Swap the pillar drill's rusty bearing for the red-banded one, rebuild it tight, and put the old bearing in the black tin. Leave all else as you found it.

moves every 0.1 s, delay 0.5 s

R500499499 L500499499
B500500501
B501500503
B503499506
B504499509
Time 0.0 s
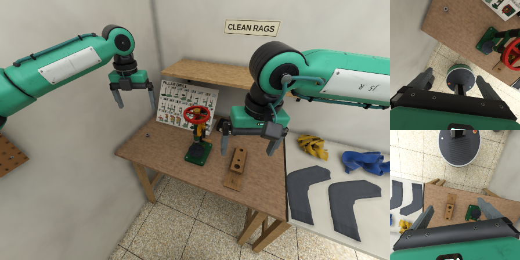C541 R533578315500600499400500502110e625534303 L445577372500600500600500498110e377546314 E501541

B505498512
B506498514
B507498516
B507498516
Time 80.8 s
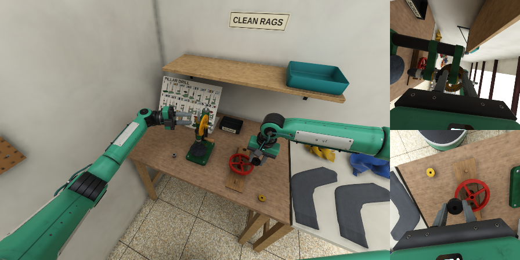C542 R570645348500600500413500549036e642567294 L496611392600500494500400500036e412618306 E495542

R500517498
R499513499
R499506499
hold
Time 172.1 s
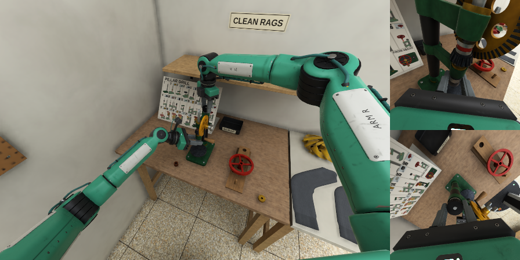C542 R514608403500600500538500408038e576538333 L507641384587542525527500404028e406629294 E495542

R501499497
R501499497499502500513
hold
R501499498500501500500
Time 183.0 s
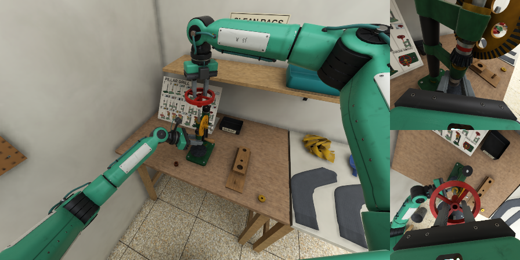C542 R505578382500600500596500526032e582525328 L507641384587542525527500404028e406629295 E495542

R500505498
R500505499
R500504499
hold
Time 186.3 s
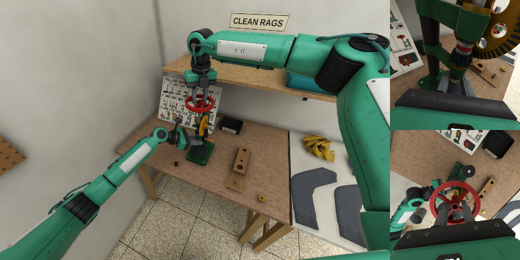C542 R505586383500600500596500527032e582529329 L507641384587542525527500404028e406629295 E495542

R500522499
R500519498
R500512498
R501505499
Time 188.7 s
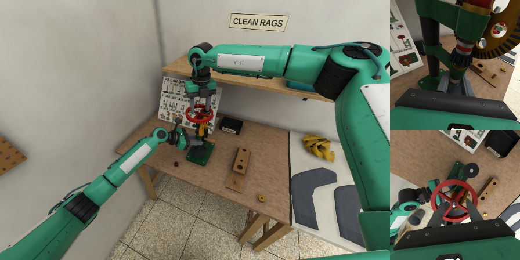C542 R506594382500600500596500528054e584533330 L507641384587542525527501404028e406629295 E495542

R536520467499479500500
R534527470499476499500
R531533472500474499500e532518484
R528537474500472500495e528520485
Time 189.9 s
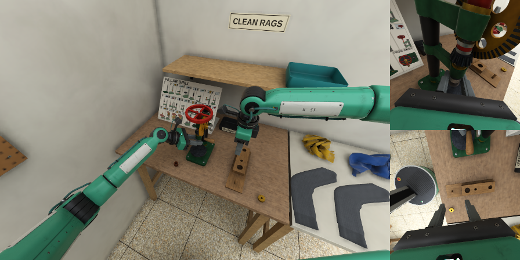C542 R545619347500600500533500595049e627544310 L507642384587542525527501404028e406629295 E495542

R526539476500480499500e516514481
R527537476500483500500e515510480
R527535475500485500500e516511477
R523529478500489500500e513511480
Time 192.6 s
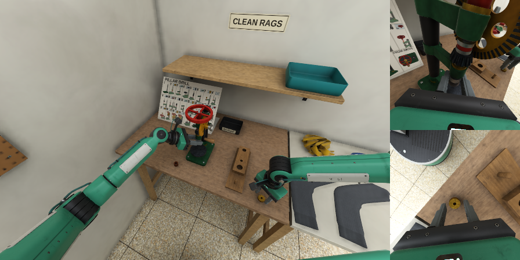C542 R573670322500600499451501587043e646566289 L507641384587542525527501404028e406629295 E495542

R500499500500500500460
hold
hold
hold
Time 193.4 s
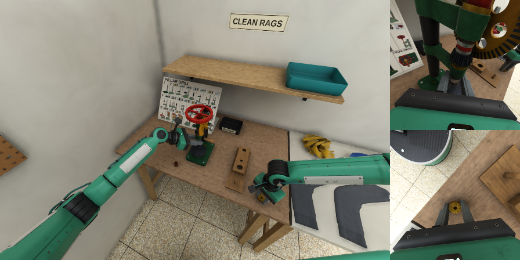C542 R574674322500600500451500587029e645568290 L507641384587542525527501404028e406629295 E495542

R499490499
R499479499500499500500e503491496
R496467502500496500500e503484497
R491457505500492500500
R486452510500488500500
R482452514500486500500
R478454517500484499500
R476456519500483499500e486479521
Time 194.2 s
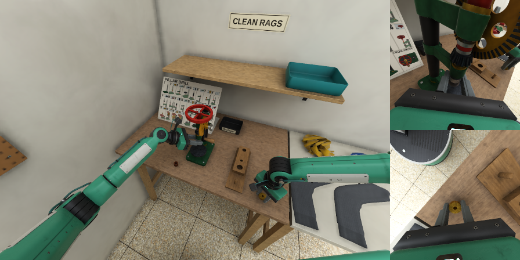C542 R573668322500600500450500587029e646566288 L507641384587542525527501404028e406629295 E495542

R475456520499480500500e483478522
R474457521500478500500e481479522
R473459522500476500500
R472460522500474500500
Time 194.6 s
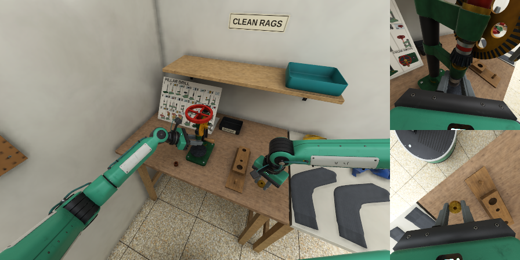C542 R567648327500600500435500576029e646559289 L507641385587542525527501404028e406629295 E495542

R471461523500472500500
R470462524500471500500
R469463525500471500500e470481523
R469465526501471500500
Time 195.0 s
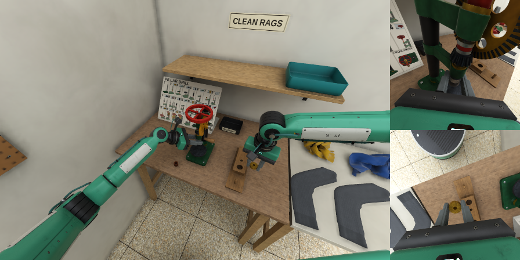C542 R557629337500600500415500552029e639549298 L507641384587542525527501404028e406629295 E495542

R468467527501473500500
R467469527500474500500
R465471528500476500500
R464473529501478500500
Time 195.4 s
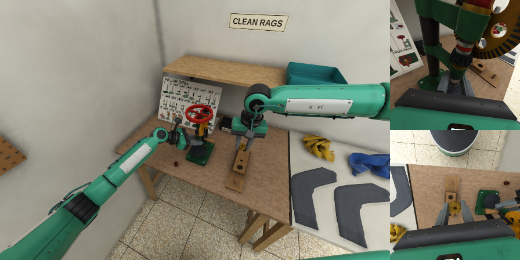C542 R544612348500600499401500512029e629542307 L507641384587542525527501404028e406629295 E495542

R463476531501480500500
R463480532501483500500e454494519
R462484532500485500500e452495517
R462487531500487500500
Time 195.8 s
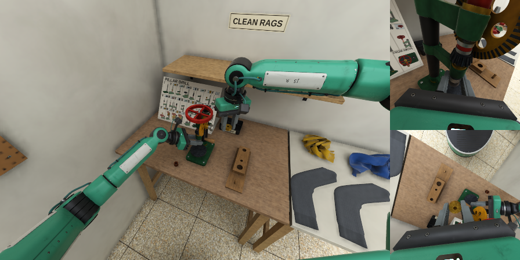C542 R530598360500600499404500471029e615535317 L507641384587542525527501404028e406629295 E495542

R468493526501490500500
R476500520501493501500
R488507511501496501500
R497511503
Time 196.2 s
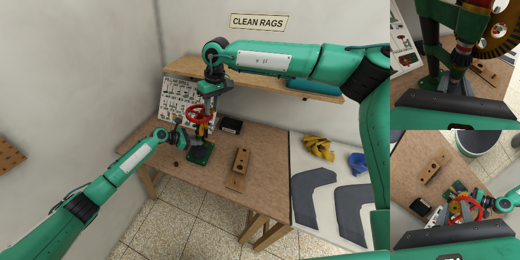C542 R514589375500600500416500445029e597532326 L507641384587542525527501404028e406629295 E495542

R501508499
hold
hold
hold
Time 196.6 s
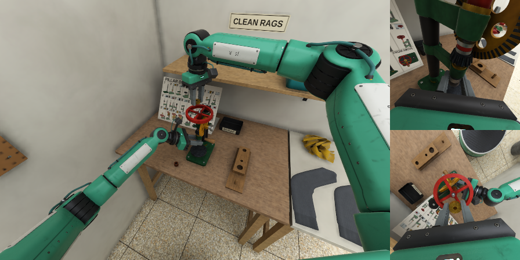C542 R502587385500600499425499434029e580533331 L508642384587542525527501404028e406629295 E495542

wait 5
R501499499
hold
hold
hold
R504499495
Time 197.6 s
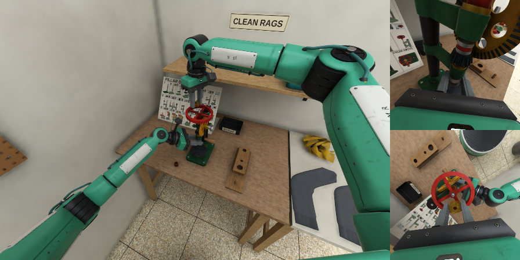C542 R502590386500600500425500434029e579535332 L507642384587542525527501404028e406629295 E495542

R507500492
R509500491
R508500491
R505501494
R502502498
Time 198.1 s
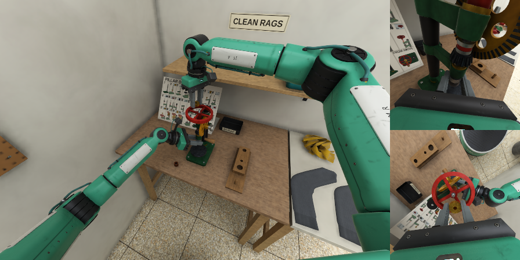C542 R502590385500600500425500434029e579535332 L507642384587542525527501404028e406629295 E495542

R500503499
R500504499
R500505499
R500505499
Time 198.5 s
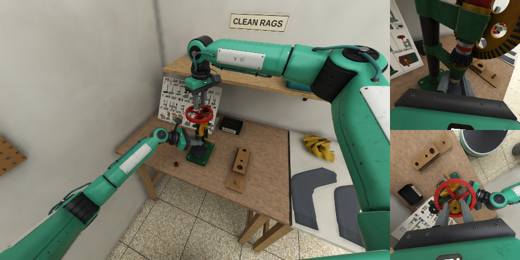C542 R505590382500600500425500434029e584535331 L507642384587542525527501404028e406629295 E495542

hold
R500500499
hold
hold
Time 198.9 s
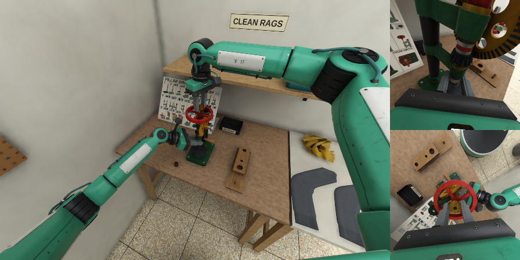C542 R506592382500600500425500434029e584535331 L507642384587542525527501404028e406629295 E495542

R500502499
R500505499
hold
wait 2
R500501499500523500500
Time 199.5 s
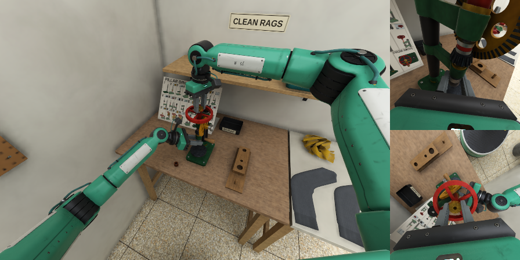C542 R505594382500600500425500434029e584536331 L507642384587542525527501404028e406629295 E495542

R500501499500546500500e496494499
R501501499500554500500
R501501499499556500500
R501501499499556500500e496493499
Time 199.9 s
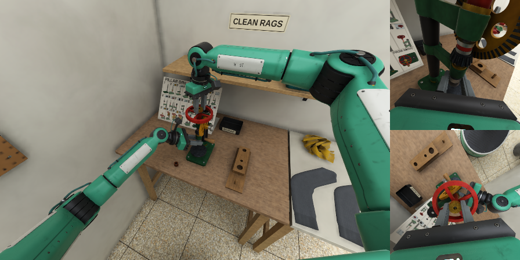C542 R505595382500600500425500434029e584537331 L507642384587542525527500404028e406629295 E495542

R501501500500556499500
R502501499500556499500
R502501499499555500500
R502501499499556500500e495491498
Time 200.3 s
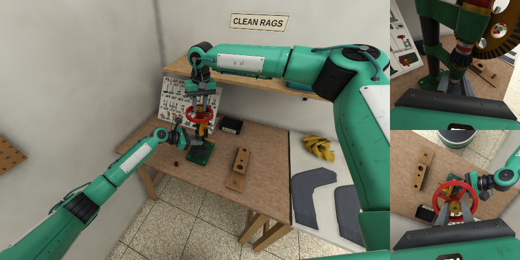C542 R505594382500600500400500492029e584534331 L507641384587542525527500404028e406629295 E495542

R502501499499556499500
R502501499499556499500
R502501498499555499500
R502501498499555499500e492490498
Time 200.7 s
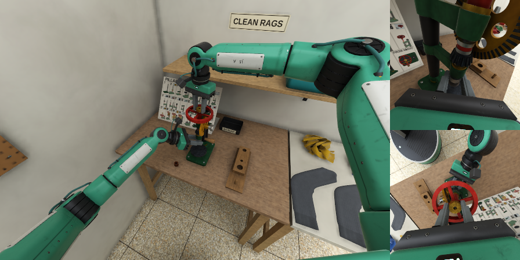C542 R505595382499600501427499569029e583531330 L508641384587542525527501404028e406629295 E495542

R502501498498556500500
R502501497498556500500
R502501497499556500500e491490497
R501501497499556500500
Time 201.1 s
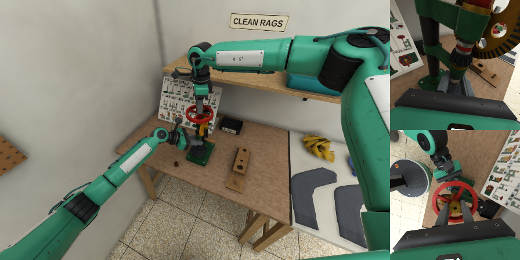C542 R505595382499600501502499600029e582526329 L508641384587542525527501404028e406629295 E495542

R501501497498556500500
R500501497498555500500
R500501497499555500500e487488497
R500501497499555500500
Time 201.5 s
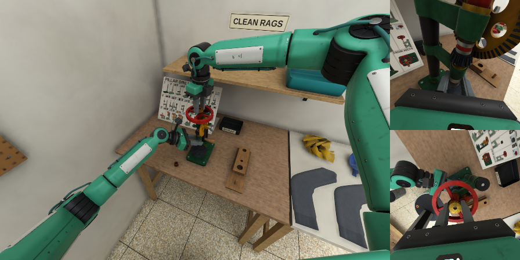C542 R505595382500600501568500573029e580522327 L508642384587542525527501404028e406629295 E495542

R500501497499556500500e494498500
R500501497499556499500e496503502
R500501497499555500500e497504503
R499501497499555500500e498505503
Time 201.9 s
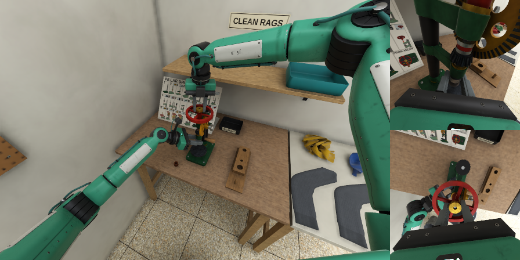C542 R505595382499600500599501488029e577516325 L507641384587542525527501404028e406629295 E495542

R499501497498556500500e496505503
R499501497498556500500
R499501497499552500510
R499501498499532500509
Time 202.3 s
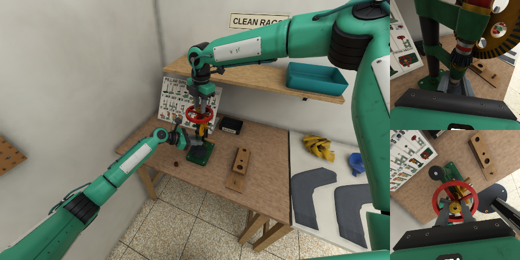C542 R506595382500600501558501419029e575513324 L507641384588542525527501404028e406629295 E495542

R499501499499511500500
R500500499
R501499499500496500500
R500499499500477500500
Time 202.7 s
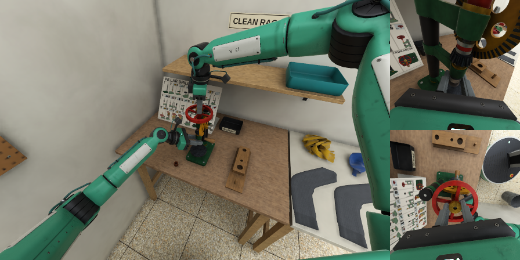C542 R506595382500600501479501402029e574511323 L507641384588542525527501404028e406629295 E495542

R500499499500457500500
R501499499500447500500
R501499499500445500500
R500499499500445500500
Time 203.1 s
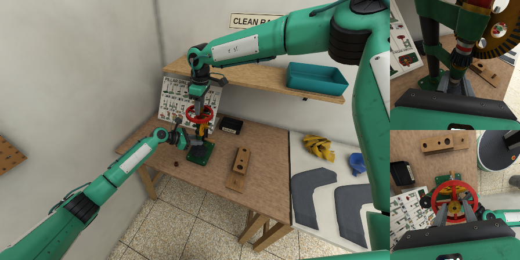C542 R505595382500600500462500408038e572510323 L507641384587542525527501404028e406629295 E495542

R500499499501445500500
R500499499501445500500e504512505
R500499499500445500500
R500499499500445500500
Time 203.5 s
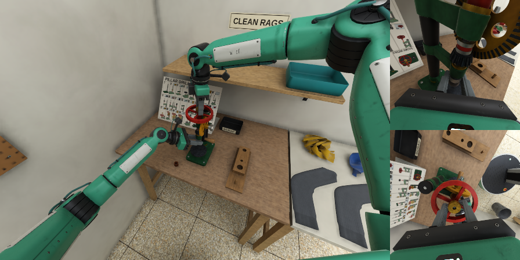C542 R506595382500600500525500403038e575514325 L507641384587542525527501404028e406629295 E495542

R501500499500445500500
R501499499500445500500
R500499499500445500500e501511504
R500499499501445500500
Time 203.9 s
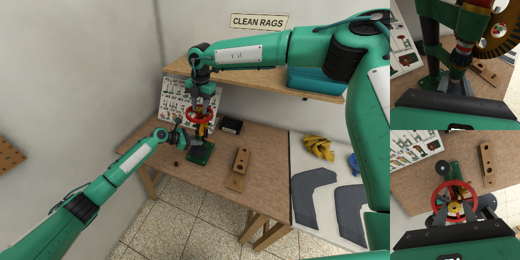C542 R505595382500600500589500453038e579520327 L507641384587542525527501404028e406629295 E495542

R500499499500445501500
R500499499500445500500
R500499499500445500500e499509503
R500499499500445500500
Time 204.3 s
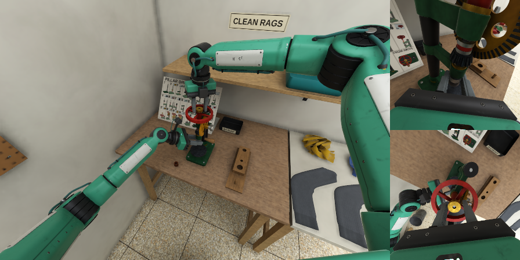C542 R506595382500600500594500534038e581526328 L507641384587542525527501404028e406629295 E495542

R501499499500449500500
R500500499500468500500
R500500499500488500500
hold
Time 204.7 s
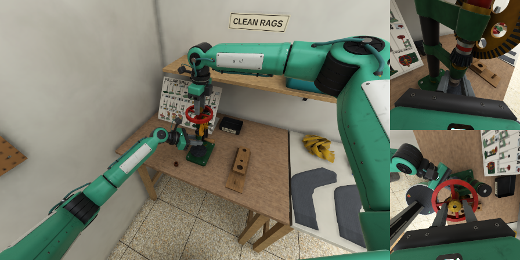C542 R505595382500600500538500593038e583530330 L507641384587542525527501404028e406629295 E495542

R500499499500500500462
hold
hold
R500499498
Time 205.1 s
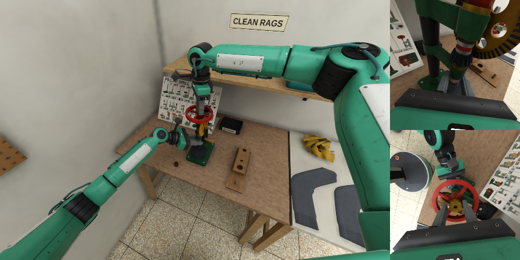C542 R505595382500600500479500598038e583533330 L507641384587542525527501404028e406629295 E495542

hold
hold
R500499498500524500500
R500499498500547500500e496493499
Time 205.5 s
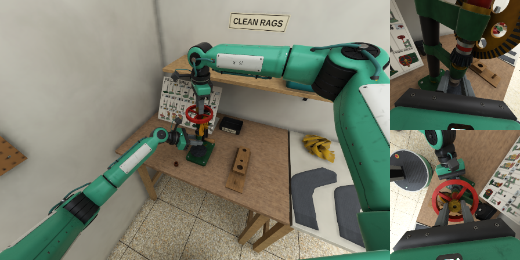C542 R506595382500600500478500598029e583533330 L507641384587542525527501404028e406629295 E495542

R500499498500554500500
R500499498500555500500
R500499499500555500500
R500499499500555500500e493490498
R500499499499555500500
R500499499499555500500
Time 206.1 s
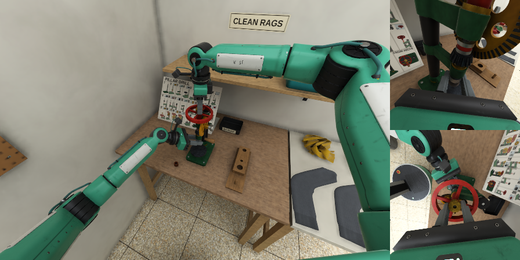C542 R505595382500600500513500599029e583531330 L507641384587542525527501404028e406629294 E495542

R501499499500555499500
R501499499500555499500
R501499499500555499500e491488497
R501499499499555499500
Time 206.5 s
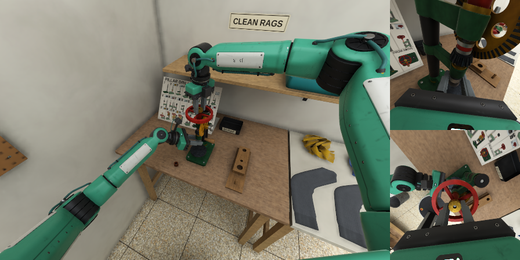C542 R505595382500600500575500566029e582527329 L507642384587542525527500404028e406629295 E495542

R501499499499555499500
R501499499499555499500
R502499499499555499500e488488496
R502499498499555499500
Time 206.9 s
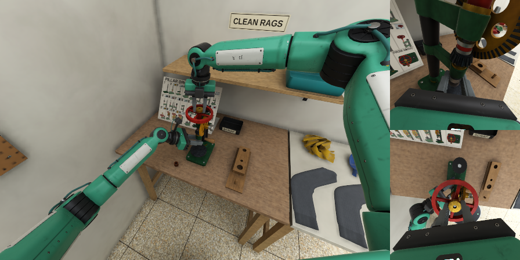C542 R505595382499600500597501478029e581523328 L507641384587542525527500404028e406629295 E495542

R502499498499555499500
R501499498499551499510
R501499498499532500509
R501499498499512500500
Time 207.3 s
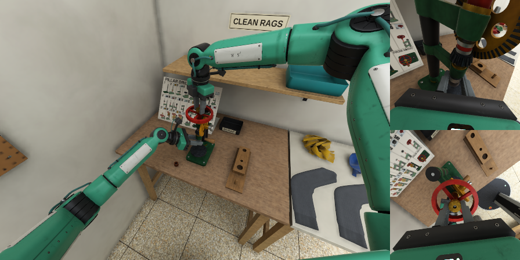C542 R505595382499600500549501413029e578518326 L507642384587542525527501404028e406629295 E495542

hold
R500500499500496500500
R500500499500476500500
R500499499500456500500
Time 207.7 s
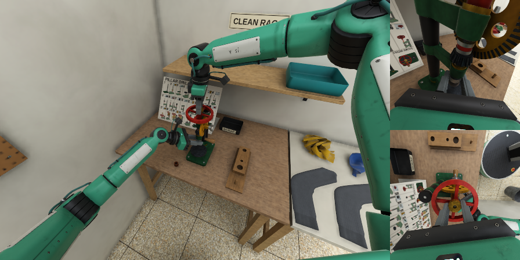C542 R505595382500600501471501404035e573511323 L507641384587542525527501404028e406629295 E495542

R501499499500447500500
R501499499500445500500
R500500499501445500500e504513506
R500500499501445500500
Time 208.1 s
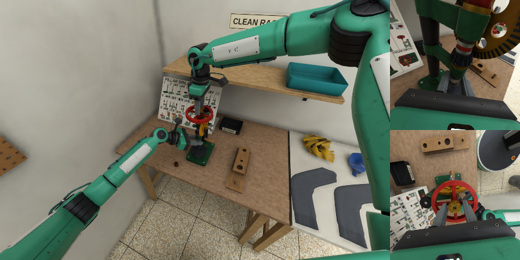C542 R505595382500600500463500407038e573511323 L507641384587542525527501404028e406629295 E495542

R500499499500445500500
R501499499500445500500
R501499499501445500500
R500499499501445500500
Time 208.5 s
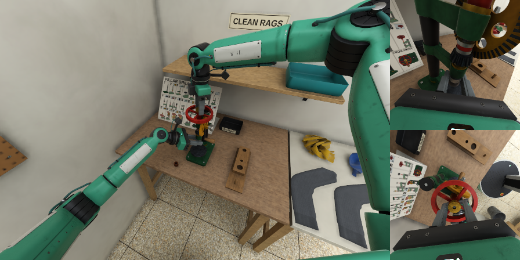C542 R505595382500600500535500406038e577517326 L507641384587542525527501404028e406629295 E495542

R500500499500445500500e500511504
R500500499500445500500
R500499499500445500500
R500499499500445500500
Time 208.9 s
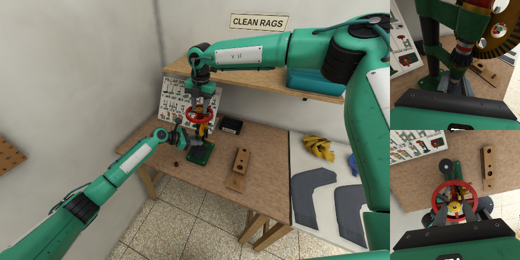C542 R505595382500600500593500463038e580522327 L507642384587542525527501404028e406629295 E495542

R500499499500445500500
R501500499500445500500e500510503
R500499499500445500500
R500499499500445500500
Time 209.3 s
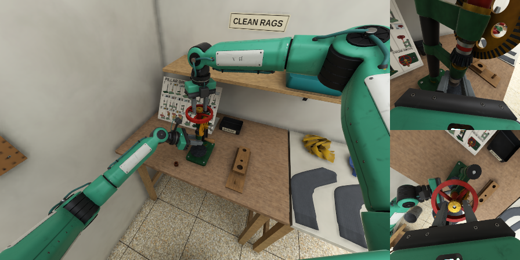C542 R505595382500600500590500544038e582526329 L507641384587542525527501404028e406629295 E495542

R500500499500445500500
R500500499500445500500e500508502
R500499499500445500500
R500499499500445500500
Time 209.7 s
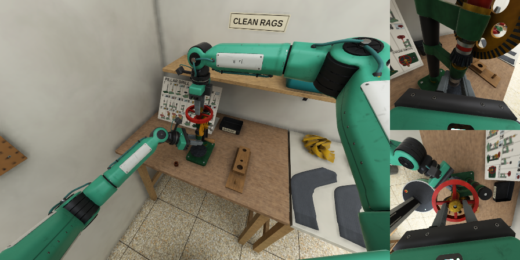C542 R505595382500600500528500596038e583531330 L507641384587542525527501404028e406629295 E495542

R500499499500445501500
R501499499500445500500e499507502
R501500499501445500500
R500499499501445500500
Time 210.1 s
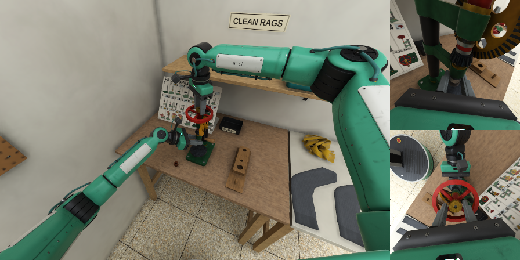C542 R505595382500600500447500585038e583534331 L507641384587542525527501404028e406629295 E495542

R500499499500445500500
R500500499500449500500e497505502
R500500499500468500500
hold
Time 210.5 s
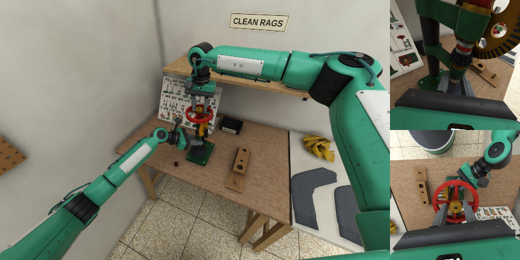C542 R506595382500600500402500518038e584538331 L507641384587542525527501404028e406629295 E495542

hold
R500499499500500500462
hold
hold
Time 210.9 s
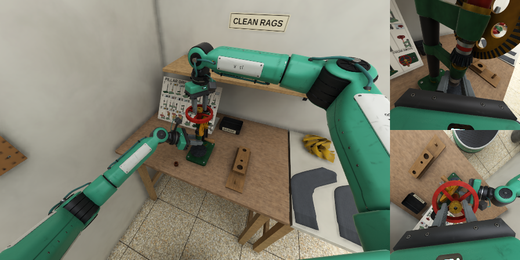C542 R505595382500600500419500441038e585540332 L507641384587542525527501404028e406629295 E495542

hold
hold
hold
R500499499500523500500
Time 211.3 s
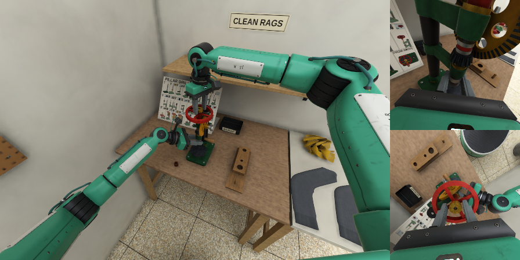C542 R505595382500600500425500434030e585540332 L507641384587542525527501404028e406629295 E495542

R500499499500546500500
R500499499500554500500
R500499499500555500500
R500499498500555499500e496492499
R500499498499555499500
R501499499499555500500
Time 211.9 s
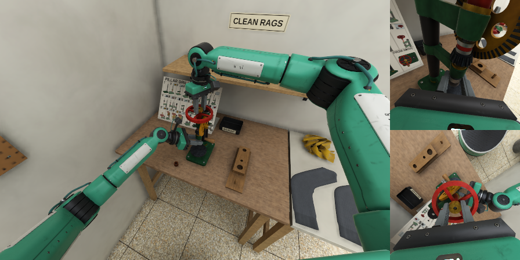C542 R505595382500600500417500445029e585540332 L507641384587542525527500404028e406629295 E495542

R501499499499555500500
R501499498499555499500e495492499
R501499498499555499500
R501499498499555499500
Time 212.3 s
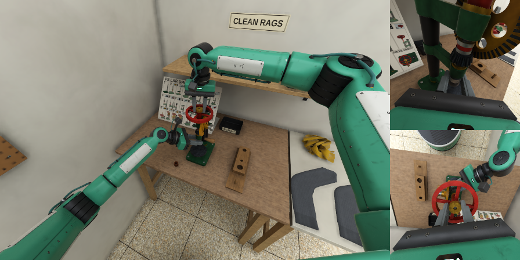C542 R505595382500600501403499523029e584538331 L507641384587542525527500404028e406629295 E495542

R502499498499555499500
R501499497499555500500e494492499
R501499497499555500500
R501499497498555500500
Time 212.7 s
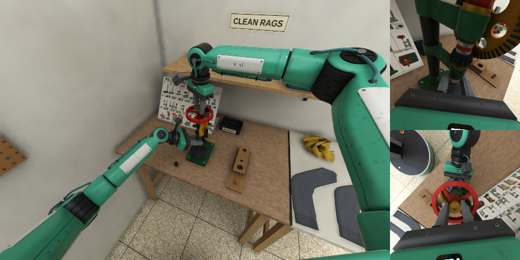C542 R505595382499600500452499588029e584535331 L507641384587542525527501404028e406629295 E495542

R501499496498555500500e493491499
R500499496498555500500e492490498
R500499496499555500500
R500499496499555500500 L500500499
